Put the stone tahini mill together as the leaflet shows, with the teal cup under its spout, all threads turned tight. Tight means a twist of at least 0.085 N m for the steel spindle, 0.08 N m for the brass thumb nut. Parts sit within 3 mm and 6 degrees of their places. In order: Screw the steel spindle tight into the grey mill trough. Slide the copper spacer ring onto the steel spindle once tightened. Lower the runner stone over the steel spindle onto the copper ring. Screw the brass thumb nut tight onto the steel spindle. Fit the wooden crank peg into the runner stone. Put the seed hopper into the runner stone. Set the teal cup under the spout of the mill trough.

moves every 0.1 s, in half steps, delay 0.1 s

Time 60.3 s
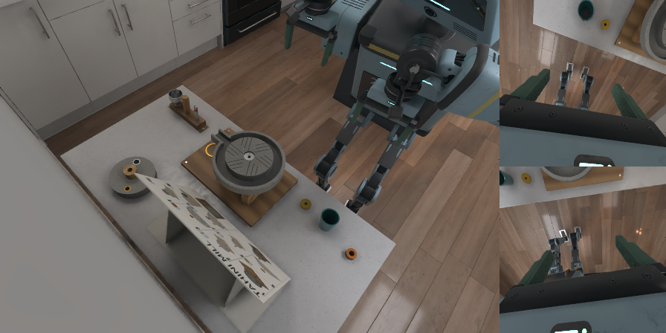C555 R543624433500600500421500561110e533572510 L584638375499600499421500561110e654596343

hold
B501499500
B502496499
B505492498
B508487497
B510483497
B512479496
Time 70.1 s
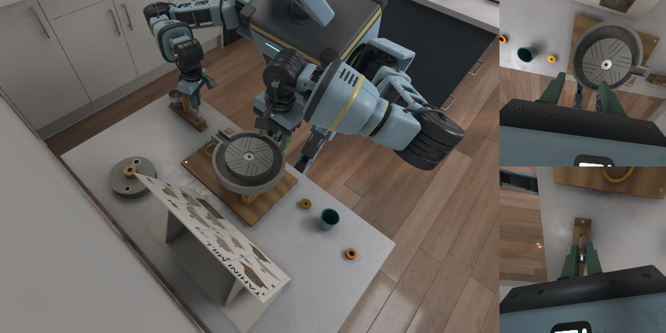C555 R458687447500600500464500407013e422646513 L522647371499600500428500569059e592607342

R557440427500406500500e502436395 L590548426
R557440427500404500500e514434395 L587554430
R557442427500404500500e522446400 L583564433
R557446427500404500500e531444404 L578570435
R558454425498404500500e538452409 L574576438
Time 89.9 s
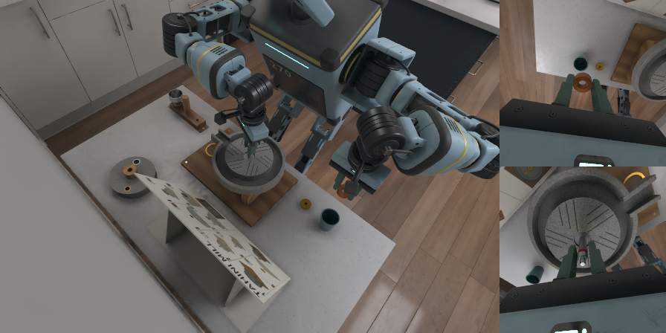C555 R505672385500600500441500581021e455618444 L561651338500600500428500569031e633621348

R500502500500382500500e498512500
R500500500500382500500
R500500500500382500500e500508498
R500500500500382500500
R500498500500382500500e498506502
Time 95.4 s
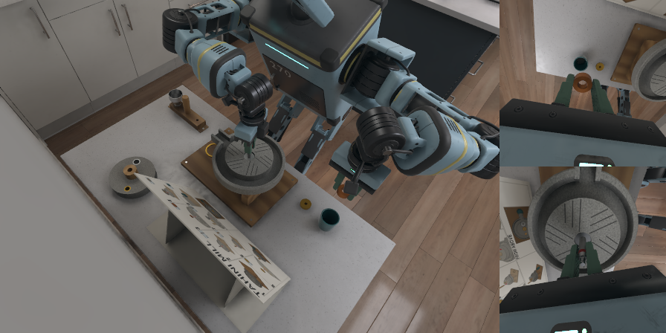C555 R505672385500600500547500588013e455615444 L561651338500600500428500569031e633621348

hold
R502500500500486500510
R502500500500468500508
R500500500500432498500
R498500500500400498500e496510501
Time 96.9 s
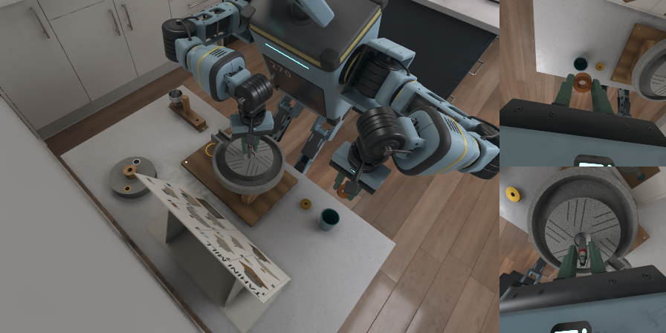C555 R505672385500600500407500463021e454622443 L561651338500600500428500569031e633621348

R500502500500386500500
R500500500500386500500
R500500500500384500500e498506502
R500500500498386500500
R500500500500412500500
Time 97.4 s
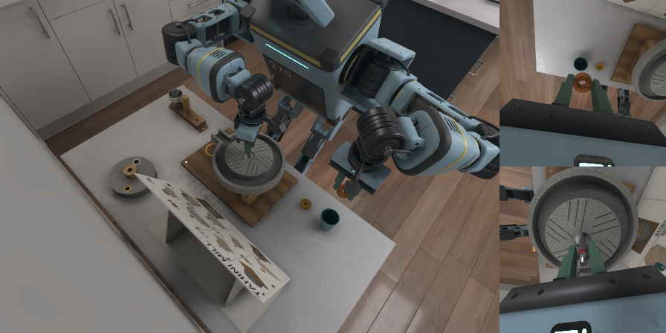C555 R505672385500600500477500403021e454624443 L561651338500600500428500569031e633621348

R500500500500456500500
hold
hold
R500500500500512500479
R500500500500530500500
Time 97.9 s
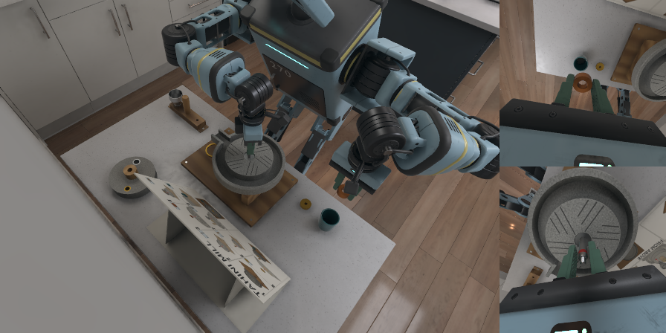C555 R505672385500600500506500400019e454625443 L561651338500600500428500569031e633621348

R500500500500566500500e500488502
R500500500500598500500
R500500500502612500500
R500500502500614500500
R500500502500616500500e497490504
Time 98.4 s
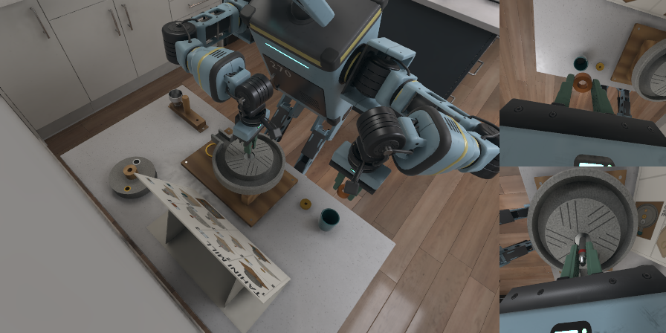C555 R505672385500600500427499431013e454623443 L561651338500600500428500569031e633621348

R500500502502616500500
R500500502502614500500
R500500502500616500500e500488502
R500500502500616500500
R502500502502616500500
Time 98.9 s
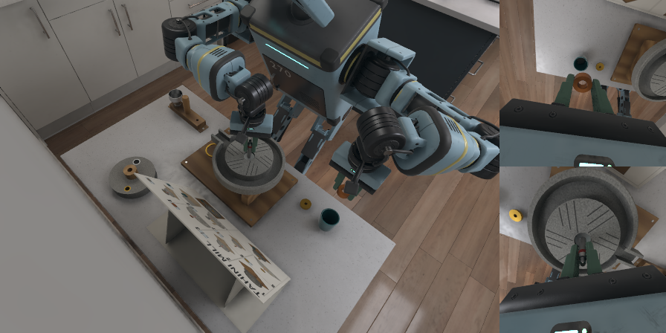C555 R505672385500600500402500521013e454621443 L561651338500600500428500569031e633621348

R502500502500618500500
R500500500500616500500e499484504
R500500500500616500500
R498500500500618500500
R498500500500618500500
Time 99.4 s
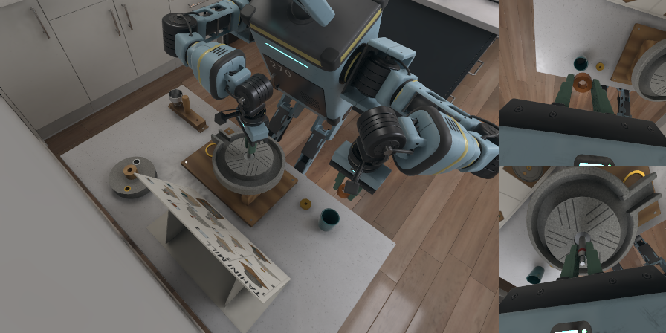C555 R505672385500600500472500596014e454618444 L561651338500600500428500569031e633621348

R498500500500612500500e502484500
R500500502502584500500
R500500502502554500500
R500500502500526500500
hold
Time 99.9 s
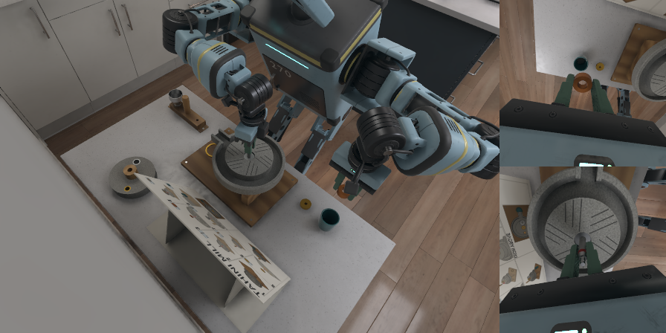C555 R505673385500600500546500589013e455615444 L561651338500600500428500569031e633621348

hold
R500498500500502500540
R500494500500502500540 L497500504
R500474502500500500540 L481500517
R498452502500500500537 L462500532
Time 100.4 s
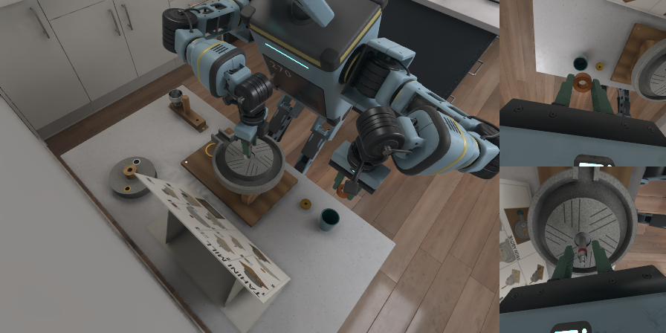C555 R505671385500600500547500588040e455615444 L560651339500600500428500569031e633621348

R482432499 L438502550
R460430499500502500500 L422504565e431472478
R425474499500506500500 L410504576
R395524498500508500500e453514536 L405502579
R381548497502508500500e448530540 L403504580
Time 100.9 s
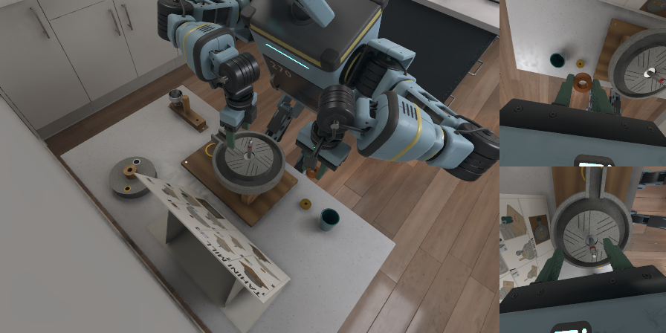C555 R490661385500600500551500586070e449611451 L539652357501600500428500569031e612615342

R381550497500510500500e453530538 L403502578
R381550497500510500500 L405502579
R380550499500510500500 L405504579
R380552499500510500500 L412504574
R381550497498508500500 L424502564
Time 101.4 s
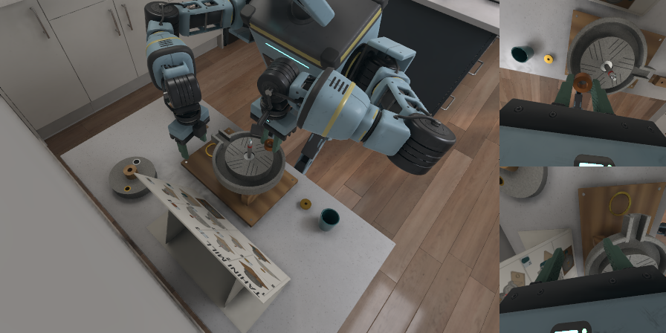C555 R457675385501600500558499581070e438620460 L513653378501600500428500569031e581609343

R383550496500508502500 L445502545
R383550498500510502500e493526507 L465500528500500502500e458490517
R383550496500510500500e498526500 L483500513e480490509
R383546496498508500500e505528493
R391546495498508502500
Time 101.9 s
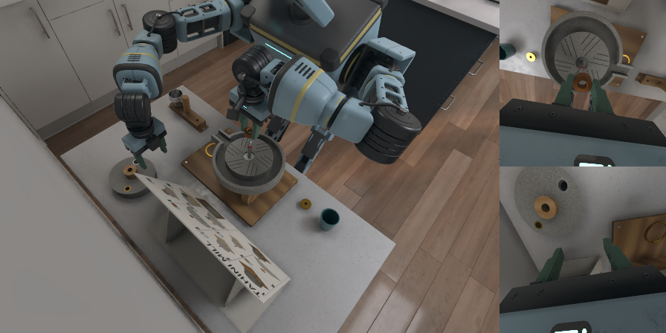C555 R428687385501600501564499577070e436627461 L504653386500600500428500569031e570607346

R405540496500508502500
R429530498500506502500
R456518496
R480506497
R496502497
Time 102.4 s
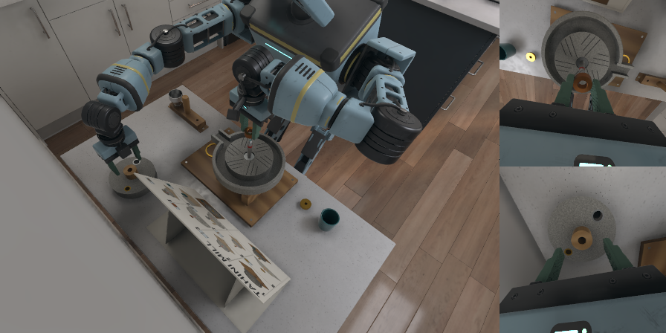C555 R408696385500600500568500573070e442634454 L504653386500600500428500569031e571607346

hold
hold
R500516502500502500491 L502516500
R499534504 L502532498
R500546502 L502534498
R498546500 L502528498500500502500
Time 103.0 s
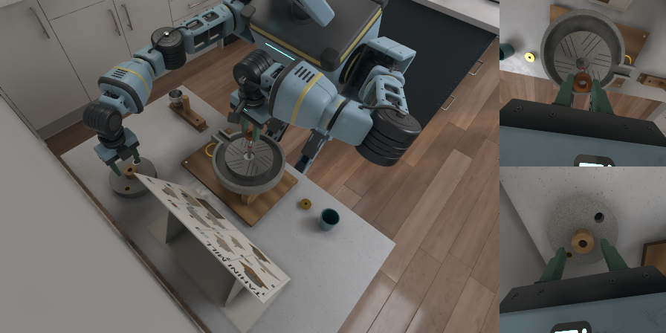C555 R408700385500600500568500573061e443638454 L505658385500600500428500569031e571609345

R500540500 L500528500
R502530500 L500532500
R500516500 L500542500
L500550500
L500554500
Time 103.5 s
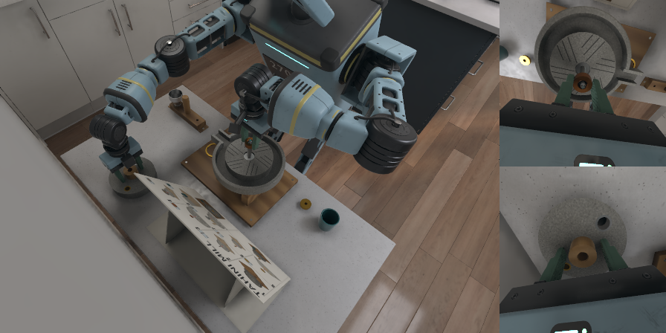C555 R408708385500600500568500573061e444641452 L505666385499600500428499569031e571613344

L502554500e496520497
L500544500
L500532500
L500516500
hold
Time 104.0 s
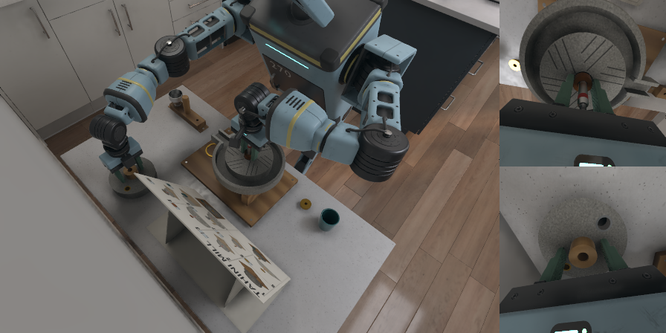C555 R408708385500600500568500573061e444641452 L505679385499600500428499569031e570619343

L500500500
hold
R500500500500500500460 L500502500500500500529
R500500500500500500460
R500500500500500500460
R500500500500500500460
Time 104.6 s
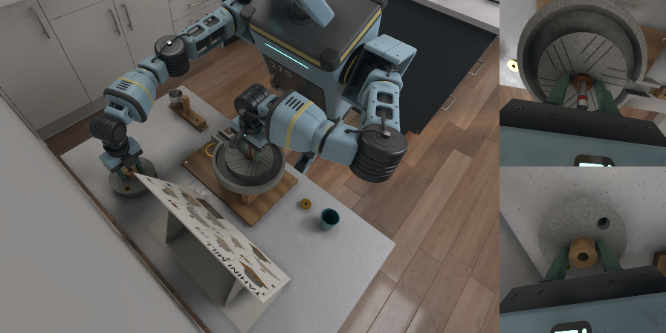C555 R408708385500600500568500573041e444641452 L505679385499600500428499570059e570619343

R500496500500500500490 L502498498
R500476500500498500490 L502480498
R504450499500498500490 L504458503500498500500
R516414499500496500500e479446517 L522442514500492500500
R533386500500490500500 L548442525500486500500
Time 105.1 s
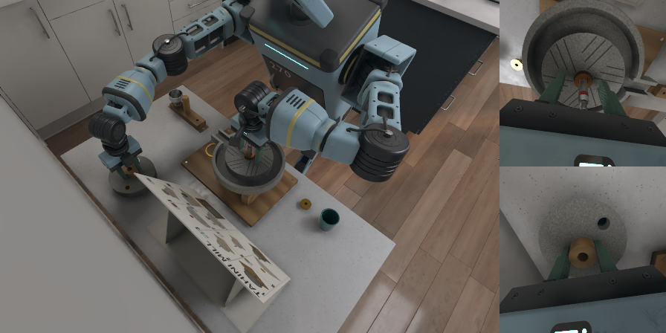C555 R408703385500600500568499574041e441636455 L505673386499600500427500568060e572616344

R553388501500484502500 L578476528500478500500
R569402500498480502500 L599510524500472500500e567494487
R579416502498478500500 L609522501500468500500
R583416500500476498500 L612516477500468500500
R585418501500476500500 L609520458500468498500
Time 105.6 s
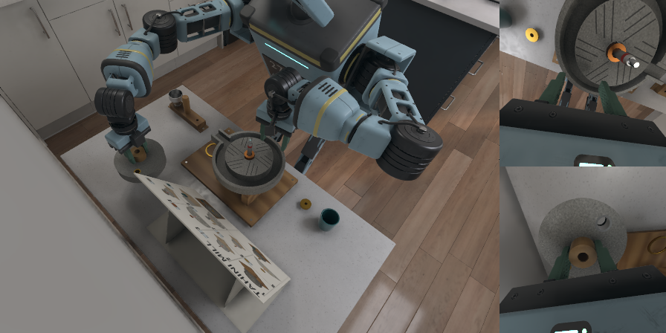C555 R422681385500600500556500583041e436625461 L526670390499600500415499552060e586614341

R586418499500476500500 L598528448500468498500
R583420500500476500500e509458497 L577550442500466498500
R585422501498476500500e513456494 L557572439500466498500
R589426501498476500500e516462491 L539590440500468500500
R593432500500474500500e523462486 L526596444500470500500
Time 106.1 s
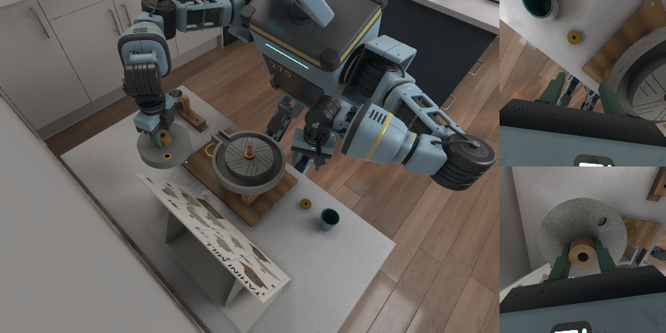C555 R447661385500600500534500594041e439613461 L550684374500600500402499520060e623627343

R598442499500474498500e525468482 L517588452500472500500
R599450501500474500500e528472477 L509576459498478500500
R603458502498474500500e528478477 L505556470498484500500
R605468502500474500500e533478475 L503536482498490500500
R608478501500476500500e538482470 L501516492
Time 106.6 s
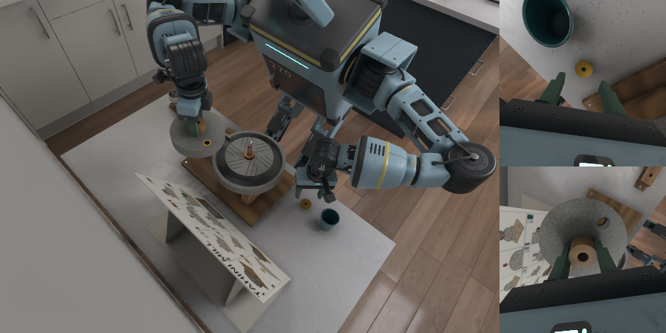C555 R474649385500600500510500599041e446607455 L553705362500600500400500499060e627633345

R608486501500476500500e540486468 L500504498
R603490502500476498500e540492468
R593488502500480500500e542492469
R571492502500484500500e535492476
R546492502500490500500e523494486
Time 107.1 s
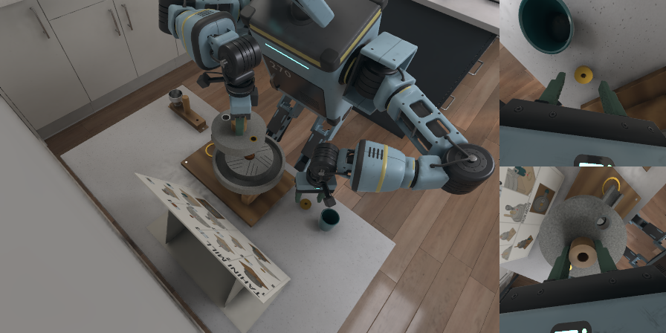C555 R499648385500600500491500600041e455605447 L553706362500600500400500498060e626634345

R520490500e511494496
Re504498499
R498490500500500500500e502496500
R500492502e499494504
Re499494504
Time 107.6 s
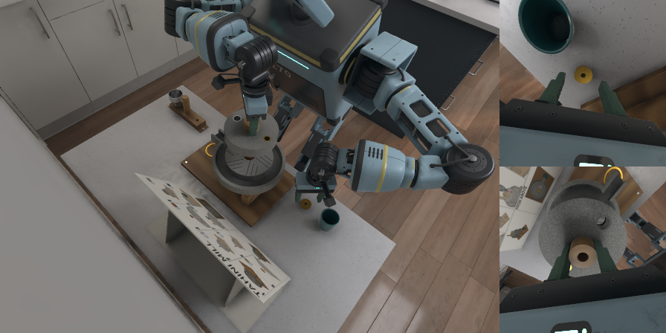C555 R505648385500600500486500599041e458604445 L553706362500600500400500499060e626634345

hold
hold
L502500500
R500490502
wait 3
R500508502500506498500 L500520502500498500495
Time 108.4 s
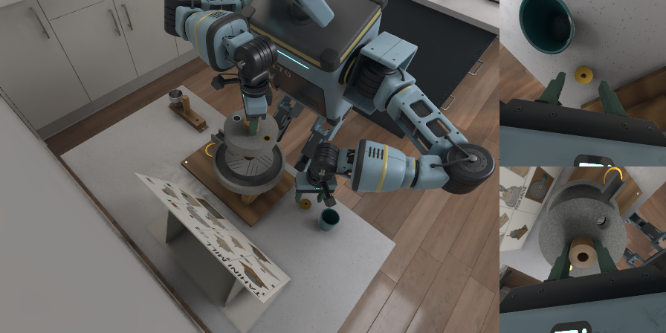C555 R505648385500600500486500599041e458604445 L553706362500600500400500499060e627634345

R498524502498514498500 L500540502
R498528502 L498544502
R500520500500504500500 L500536500
R502528502e496514497 L502520500
R502540502e494516499
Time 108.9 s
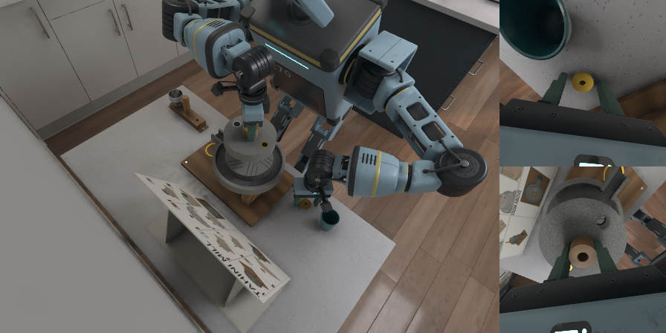C555 R504655385501600500493500600041e456608445 L553714362500600500400500498055e625637344

R500548500e494522497
R498548500e494526497 Le500490498
R500540502e497522495
R500530502e496516497
R500514502e498506500
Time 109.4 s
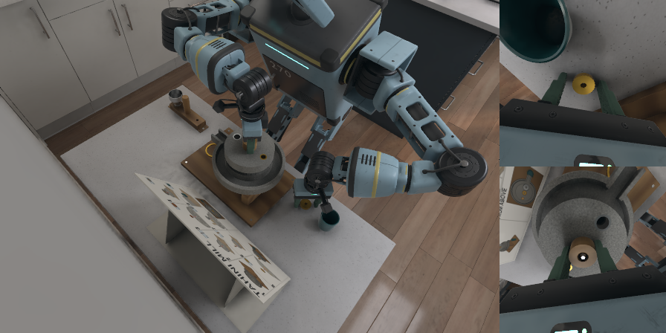C555 R504670385501600500493500600041e454615444 L553715362500600500400500498055e624636344

Re498504500
hold
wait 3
R500494502
R500476502
R500458502
